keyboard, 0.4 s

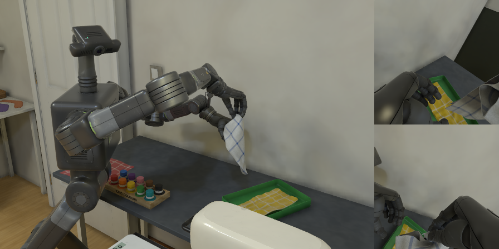R 185 459 1332, 22 97 2, 83 -20 53, 0, tips 16 41 126, 21 53 126, 3 50 127, -13 48 122, -28 49 109. L 186 588 1398, 18 59 -78, -96 -8 -28, 35, tips 15 -22 124, 21 -72 125, 4 -72 125, -13 -72 122, -28 -74 109. Base. Camera 831, 0 35 94, 100 0 0

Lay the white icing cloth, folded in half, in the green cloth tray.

L> d15 r5 s2 e6 j2
